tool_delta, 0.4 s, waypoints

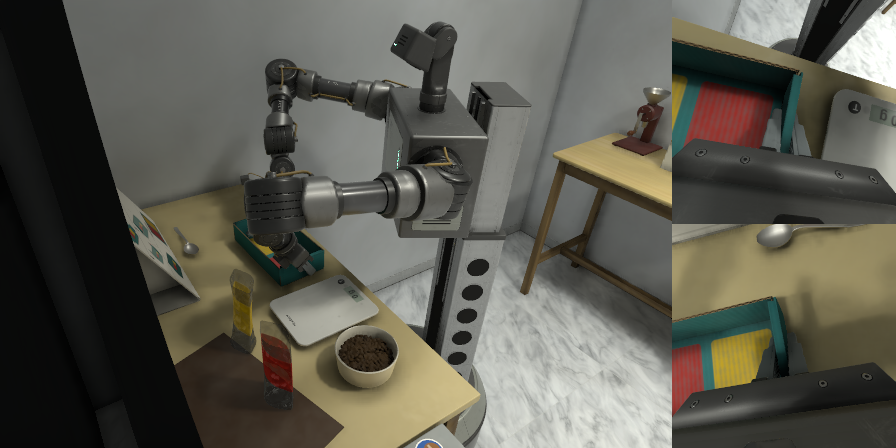R -236 786 1188, -46 82 -34, -60 0 80, 12. L -53 789 1014, 43 84 33, 60 1 -80, 9. Base. Camera 808, 1 54 84, 100 -3 0

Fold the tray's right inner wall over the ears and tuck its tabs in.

R495500514500507500508 L499500503500505500521 B500500500
